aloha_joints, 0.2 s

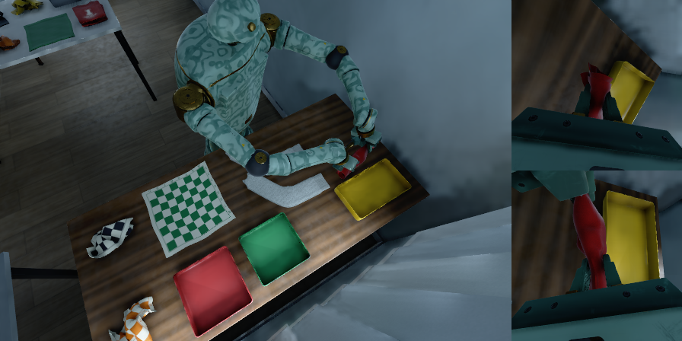R joints 91 10 -93 65 -120 53 -38, 670 39 103, 42 42 -80, 91 -19 37, 24. L joints 93 20 -92 64 87 -85 -25, 697 164 100, 40 12 -91, 91 -19 38, 20. Torso joints 256. Base. Camera 591 -553 1005, -24 34 -91, 82 57 0
[1.625, 0.346, -1.603, 1.123, 1.513, -1.486, -0.429, 0.18, 1.590, 0.174, -1.623, 1.130, -2.090, 0.929, -0.670, 0.22, 0.256, 0.000, 0.000, 0.000]

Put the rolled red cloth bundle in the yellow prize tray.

[1.624, 0.345, -1.603, 1.120, 1.513, -1.485, -0.432, 0.11, 1.590, 0.172, -1.624, 1.126, -2.089, 0.931, -0.673, 0.15, 0.256, 0.003, 0.007, -0.012]
